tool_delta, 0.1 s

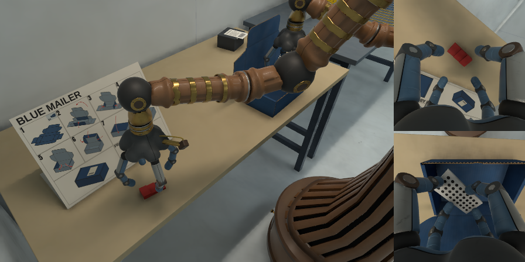R 364 628 1059, 0 100 0, -100 0 -2, 97, tips 0 -58 178, 31 -1 178, 1 59 178, -31 -1 179. L -144 666 542, 0 100 0, 53 0 -85, 95, tips 0 58 179, 57 0 179, 0 -57 179, -57 0 179. Base. Camera 748, -1 68 74, 100 1 0

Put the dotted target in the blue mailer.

R498502510500500500485t500507498i484501492m499485497r519501491 L500500500500500500499t500500499i500500500m500500500r500500500 B500500500
